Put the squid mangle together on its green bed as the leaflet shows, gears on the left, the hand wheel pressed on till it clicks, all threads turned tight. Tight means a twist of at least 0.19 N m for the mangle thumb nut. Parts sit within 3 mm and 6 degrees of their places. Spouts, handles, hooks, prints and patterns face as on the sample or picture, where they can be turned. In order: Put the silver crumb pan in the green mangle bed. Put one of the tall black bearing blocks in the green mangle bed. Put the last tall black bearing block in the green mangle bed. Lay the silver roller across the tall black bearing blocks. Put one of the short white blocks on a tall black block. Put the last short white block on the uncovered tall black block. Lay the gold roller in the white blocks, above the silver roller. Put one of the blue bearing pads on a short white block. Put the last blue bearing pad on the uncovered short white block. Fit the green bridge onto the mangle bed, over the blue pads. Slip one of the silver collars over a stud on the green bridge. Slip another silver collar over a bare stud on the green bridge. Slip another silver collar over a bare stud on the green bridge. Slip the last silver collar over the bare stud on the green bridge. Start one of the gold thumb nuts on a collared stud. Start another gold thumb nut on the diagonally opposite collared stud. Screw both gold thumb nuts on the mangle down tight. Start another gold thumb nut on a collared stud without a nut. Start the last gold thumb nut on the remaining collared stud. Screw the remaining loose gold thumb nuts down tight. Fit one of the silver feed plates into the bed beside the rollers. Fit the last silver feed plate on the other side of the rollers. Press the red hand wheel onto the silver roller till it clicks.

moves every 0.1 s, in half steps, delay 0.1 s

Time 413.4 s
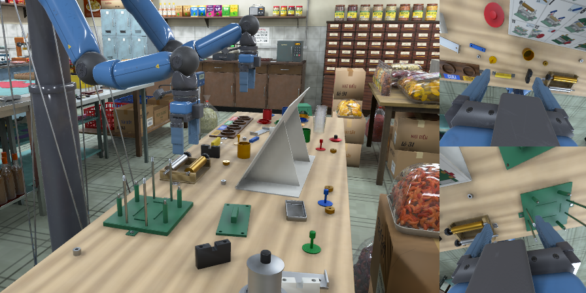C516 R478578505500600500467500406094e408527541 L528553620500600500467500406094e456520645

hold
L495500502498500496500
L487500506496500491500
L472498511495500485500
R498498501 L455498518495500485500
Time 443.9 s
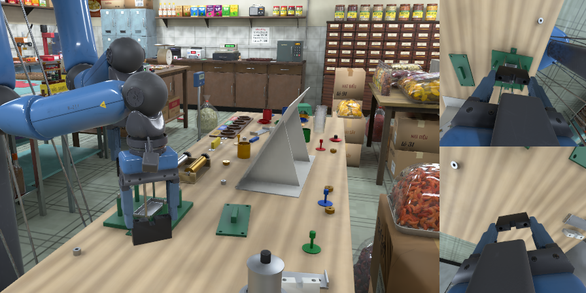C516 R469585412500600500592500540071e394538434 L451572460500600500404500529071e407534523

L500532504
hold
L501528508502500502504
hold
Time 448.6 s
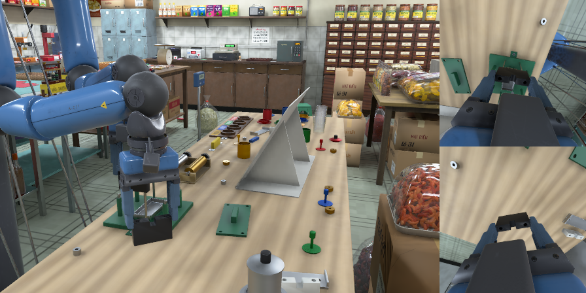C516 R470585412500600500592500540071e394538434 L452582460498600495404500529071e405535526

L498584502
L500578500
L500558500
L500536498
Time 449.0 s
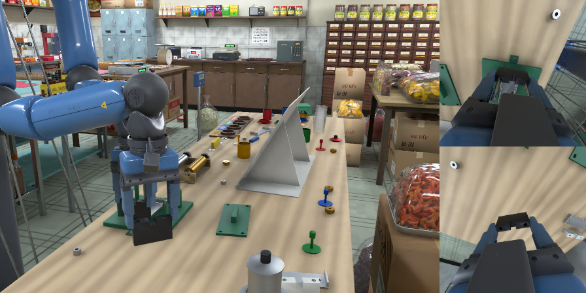C516 R470585412500600500592500540071e394538434 L452600461498600495404500529071e405536527

L500516500
hold
hold
hold
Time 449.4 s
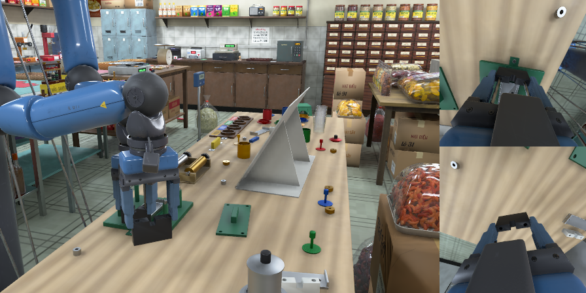C516 R470585412500600500592500540071e394538434 L452603461499600495404500529071e405536527

L500504500500500500512
hold
L500502500
hold
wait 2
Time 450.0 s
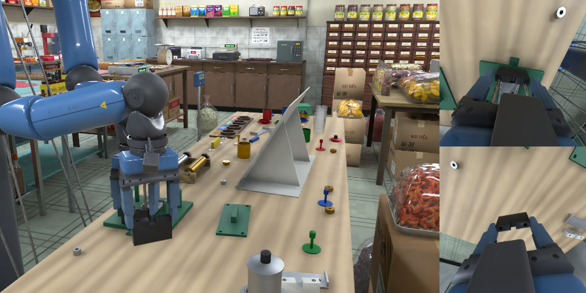C516 R470585412500600500592500540071e394538434 L452603461498600495404500529083e405536527

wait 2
L500484502
L500460502
L500430500
L498410502
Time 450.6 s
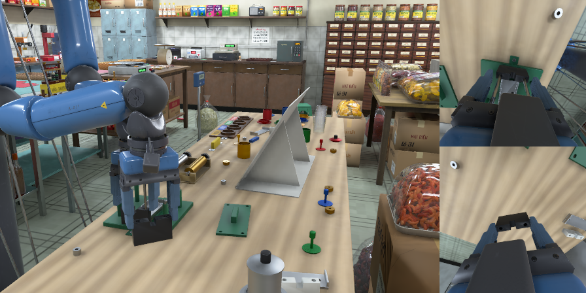C516 R470585412500600500592500540071e394538434 L452600461498600495404500529083e405536528

L500408516
L504422536
L510450567502500500500
L513478593
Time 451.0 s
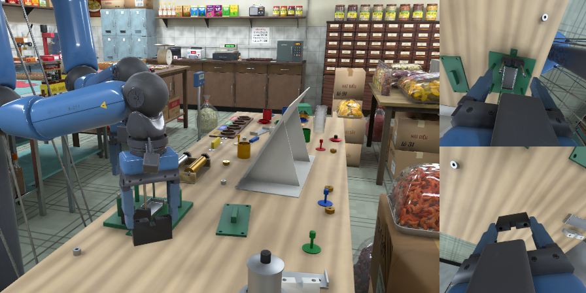C516 R470585412500600500592500540071e394538434 L452580464499600495404500529083e404536529

L515494605502500500500
L515498607504500500500
L513500605
L513502603
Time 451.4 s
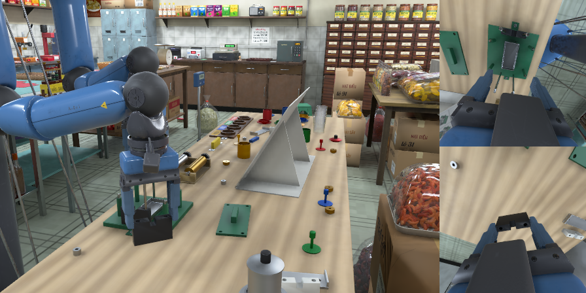C516 R470585412500600500592500540071e394538434 L455577486499600496404500529083e397538539

L515502605
L515504605504500500500
L515510605
L515514605
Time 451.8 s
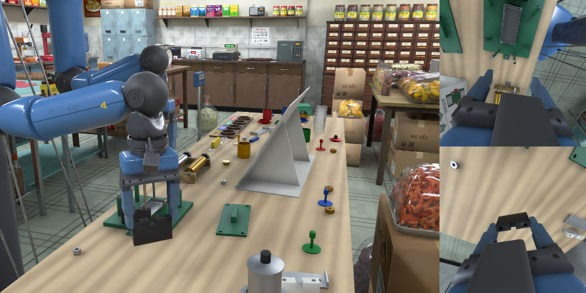C516 R470585412500600500592500540071e394538434 L458577508499600497404500529083e389538545

L515516605
L515516605504500498500
L515516603
L515516603504500500500
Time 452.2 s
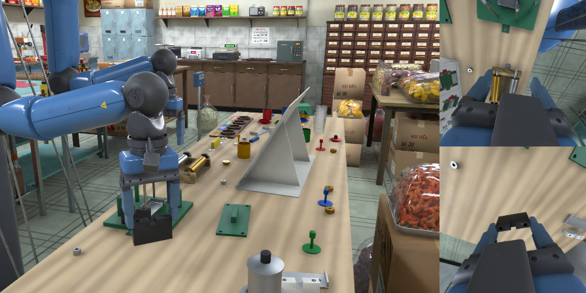C516 R470585412500600500592500540071e394538434 L461581531499600498404500529083e384537544

L514516599
L513514591504500500500
L511512577
L509510559
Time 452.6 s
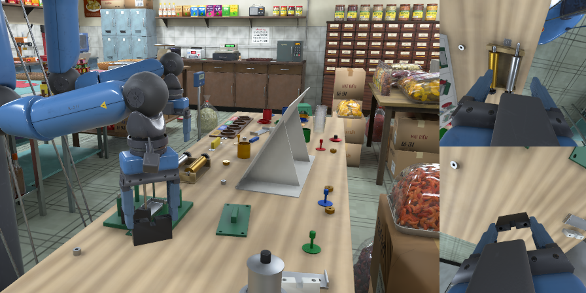C516 R470585412500600500592500540071e394538434 L464584552500600499404500529083e386538542

L507506539
L503502524
L501500512
L500500504
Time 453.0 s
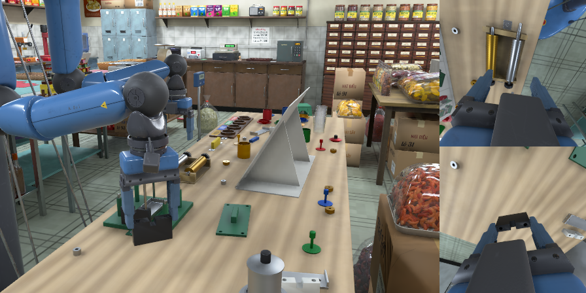C516 R470585412500600500592500540071e394538434 L466585561500600500404500529083e389538542

hold
hold
L500520500502500500495
L500542502
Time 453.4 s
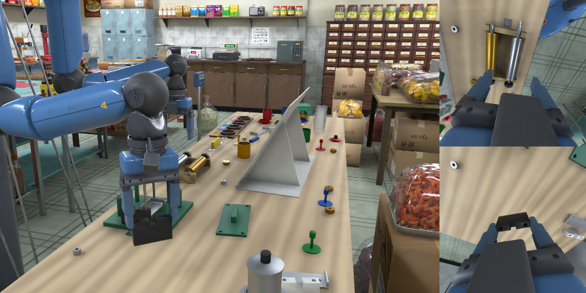C516 R470585412500600500592500540071e394538434 L466585562500600500404500529083e389538542

L500564502500498500500
L500578504
L500572502500500498495
L500554502
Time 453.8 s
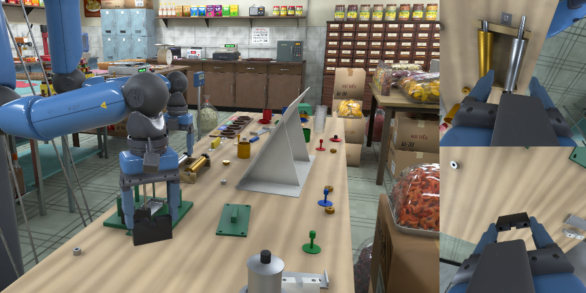C516 R470585412500600500592500540071e394538434 L466601562500600500404499528073e389538542

L498542500500500500495
L498532500
L500518500502500500495
hold
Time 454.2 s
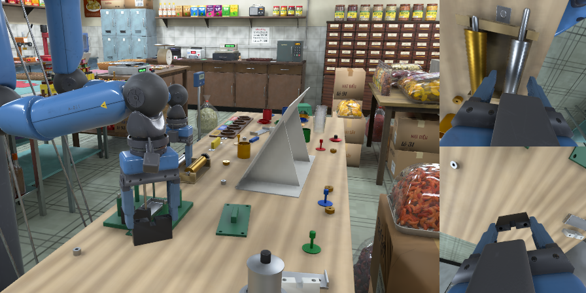C516 R470585412500600500592500540071e394538434 L466609562500600500404500528063e390538542

L500500500500500498495
hold
L500500500500500500495
hold
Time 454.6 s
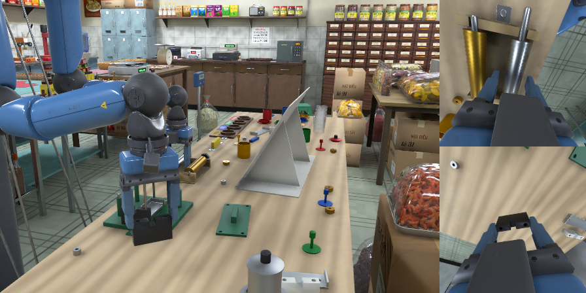C516 R470585412500600500592500540071e394538434 L466610562501600501404500528053e389538542

L500498500500500500495
hold
L498500500500500500460
L500500500500500500460
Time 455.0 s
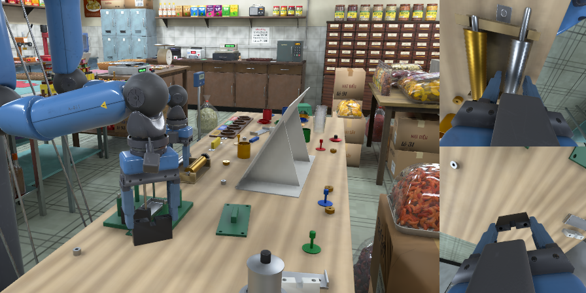C516 R470585412500600500592500540071e394538434 L466609562500600501404500528041e389538542

L500500500500500500466
hold
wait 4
L500484498
L500466496
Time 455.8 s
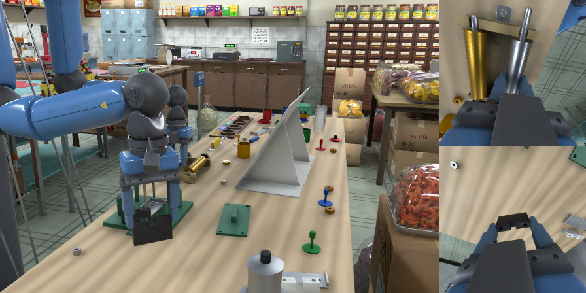C516 R470585412500600500592500540071e394538434 L466610562500600501404500528031e390538542

L502442496
L500426496
L498434498
L498454500
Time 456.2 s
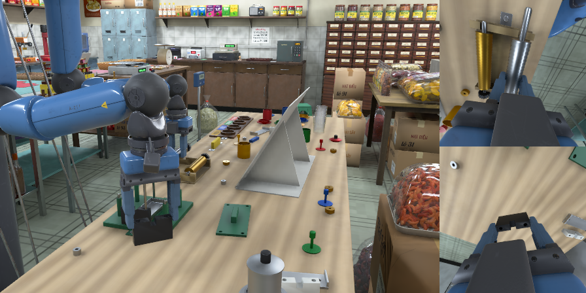C516 R470585412500600500592500540071e394538434 L466599562500600501404500528031e388538542

L500476500
L502490500
hold
hold
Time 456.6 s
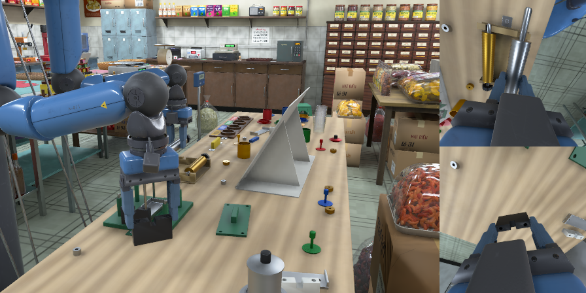C516 R470585412500600500592500540071e394538434 L466593561500600501404500528031e388538542

B500500501
B501494508
B501481520
B502468534
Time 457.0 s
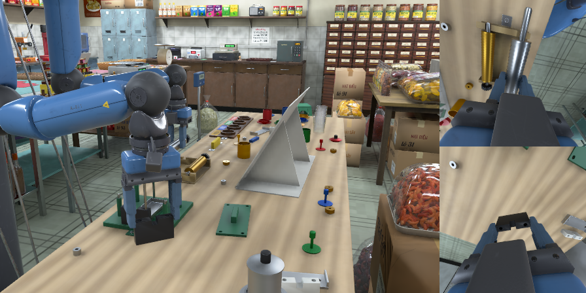C516 R471585412500600500591500541071e395538433 L465593562500600501404500527031e388538541

B503458545
B505452551
B505450553
B504455549
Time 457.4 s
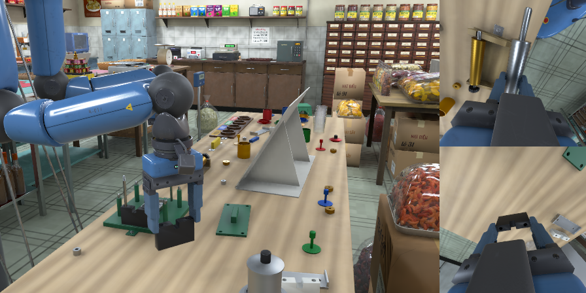C516 R481585409500600500586500552071e403538420 L457593556500600501401500515031e383538526

B503463542
B502473531
B501486517
hold
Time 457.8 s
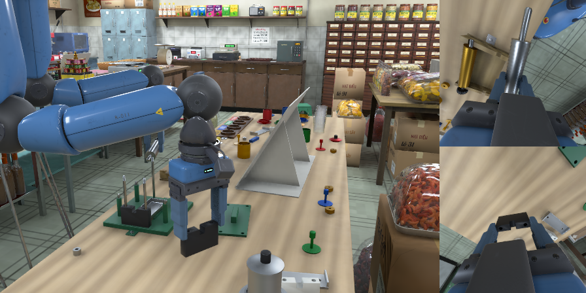C516 R493585405500600500578500563071e413538407 L449593548500600501400500501031e379538510

hold
hold
hold
hold
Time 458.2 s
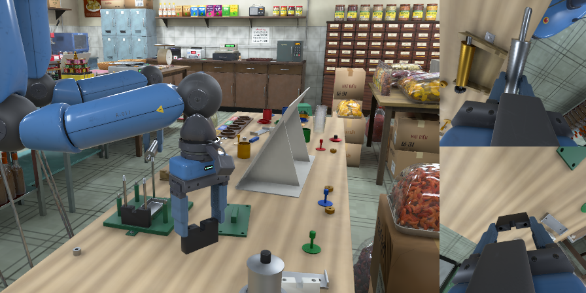C516 R492585407500600500578500563071e413538407 L448593550500600501400500501031e379538509

hold
R494494513500504500500 L487494508 B500500500
R486486536502512498500 L470496524
R478478563502520498500 L449498543
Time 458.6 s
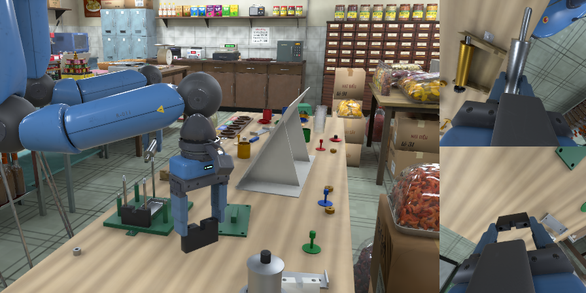C516 R492584408500600500579500561071e413538407 L447593550500600501400500501031e378538509

R471472585502524498500 L435496553
R470470592504526499500 L443496544
R470470592504528499500 L463496529
R472472591504530499500 L484494514
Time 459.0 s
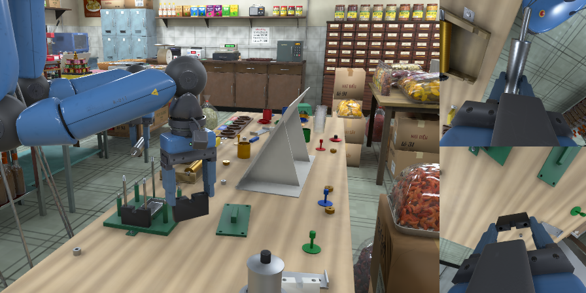C516 R486578427502600502589498545071e409538407 L435593561501600501400501501031e376537506

R472472591504530499500
R472470593504528499500
R469468594505528497500
R469470594506528499500
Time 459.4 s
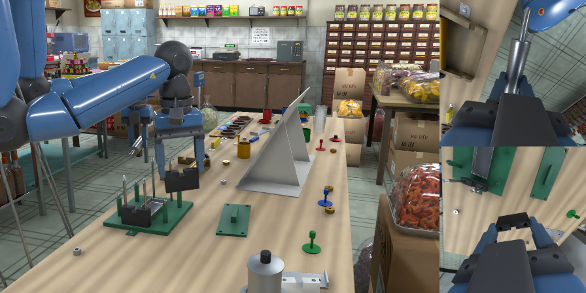C516 R480572447504600503597495525071e410538408 L434593561500600501400500501031e376537505

R469474594506528499500 L498496500
R469484594504530503500
R469494596501530504500
R469498598501528504500
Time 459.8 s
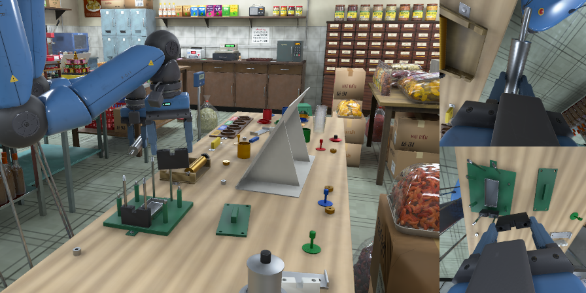C516 R473568467505600504600495503071e415537412 L434593561500600501400500501031e376537505

R469500596501528504500
R470502590499526506500
R471504581499524506500
R478506567499520504500
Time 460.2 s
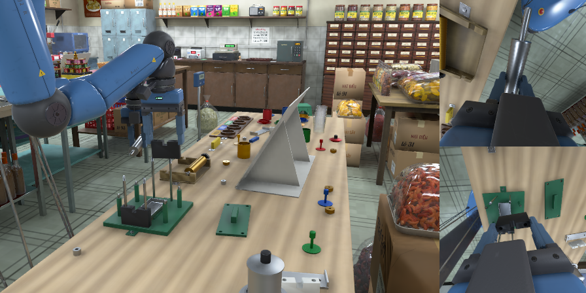C516 R467568486503600503599497485071e420536423 L434593562500600501400500501031e376537505

R482508552497516504500
R489506533497510504500
R493504517498506502500
R497502508
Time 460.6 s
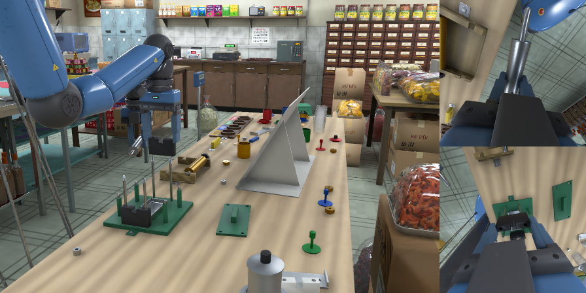C516 R463570498500600500596500472071e423533431 L434593562500600501400500501031e376537505

hold
hold
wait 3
R499498496 L500496498
hold
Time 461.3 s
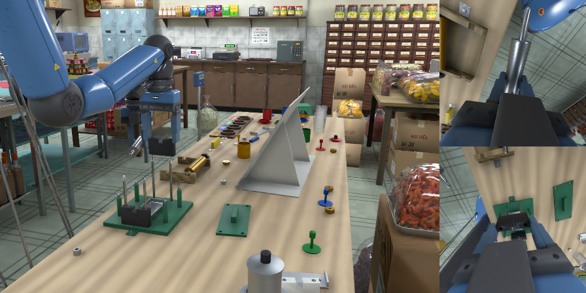C516 R463570498500600500596500472071e423533432 L434593562500600501400500501031e376537505

L498496498
hold
hold
hold
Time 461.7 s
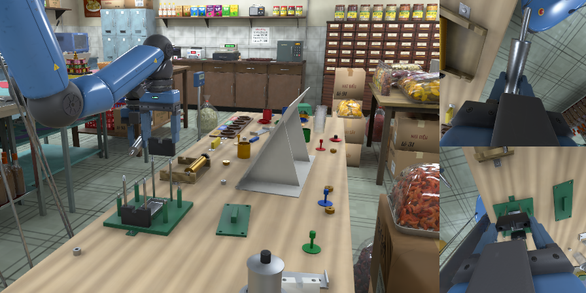C516 R463570498500600500596500472071e423533432 L434593561500600501400500501031e376537505

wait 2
R499504494
R498510488
R498516490
R499518496
R498524498500502502500
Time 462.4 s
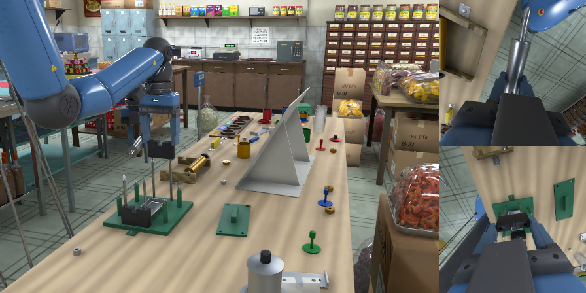C516 R462572497500600500596500472071e423534430 L434593561500600501400500501031e376537505

R498530498
R499532496
R499530496498500502500
hold
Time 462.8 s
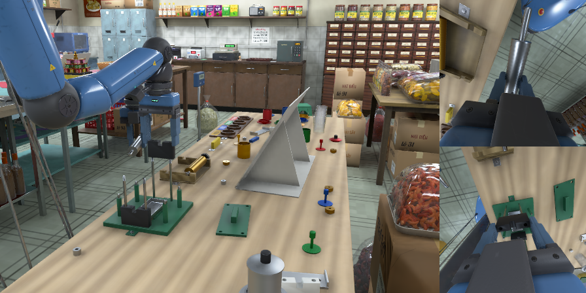C516 R462572497500600501596500471071e423533430 L433593561500600501400500501031e376537505

hold
R497514491
R497500491
R497486493
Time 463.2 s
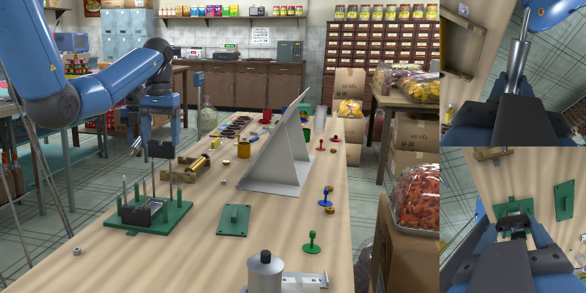C516 R463572497500600501596500471071e423534430 L433593561500600501400500501031e376537505

R498470498
R498476498
hold
hold
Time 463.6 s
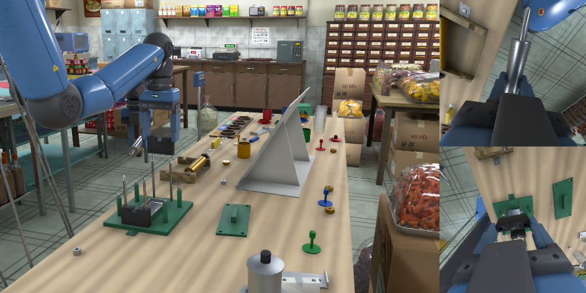C516 R462569496500600500596500471071e423534431 L434593561500600501400500501031e376537505

hold
hold
hold
hold
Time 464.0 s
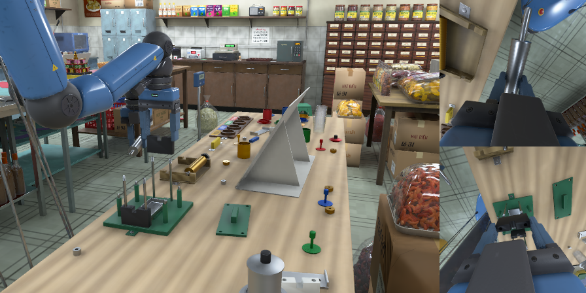C516 R462569496500600500596500471071e423533431 L434593561500600501400500501031e376537505

hold
hold
hold
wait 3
R498506500504500499500
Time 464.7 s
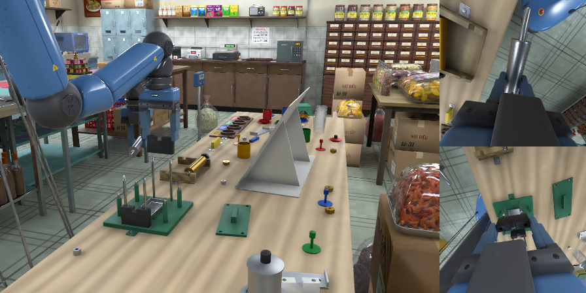C516 R462569496500600500596500471071e423533431 L434593561500600501400500501031e376537505

R498512500509500497500
R500514500510500498500
R500514498509500497500
hold
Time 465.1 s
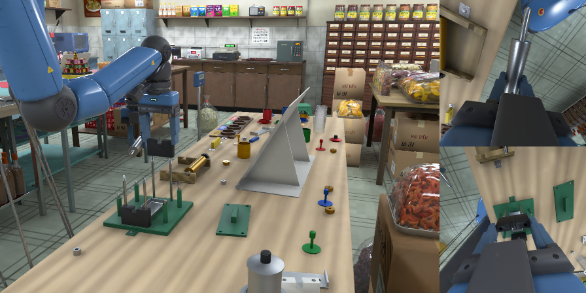C516 R462571497501600505596501472071e422534428 L434593561500600501400500501031e376537505

R498504500502500498500
R498508500
R500514500
R500518498
